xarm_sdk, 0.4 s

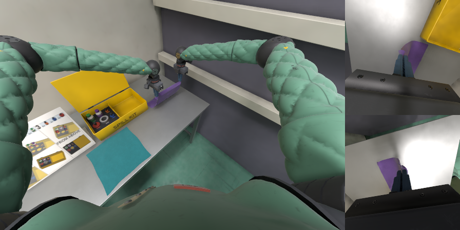R 942 -141 178, 0 0 -100, -77 -64 -1, 2. L 778 53 178, 0 0 -100, 71 70 0, 2. Base. Head -5 52. Camera 143 -7 752, 61 -6 -79, -9 -100 0
right.set_servo_cartesian([942.1, -141.2, 178.5, -179.7, 0.1, -50.1])
right.set_gripper_position(16)
left.set_servo_cartesian([777.5, 52.6, 177.8, 179.7, 0.1, 134.5])
left.set_gripper_position(18)
base.move(0.0, 0.0, 0.0)
head.move(-5.2, 51.8)

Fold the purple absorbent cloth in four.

right.set_servo_cartesian([883.4, -191.9, 116.8, -179.8, 0.2, -50.1])
right.set_gripper_position(40)
left.set_servo_cartesian([719.0, 2.2, 116.5, 179.8, 0.0, 127.9])
left.set_gripper_position(41)
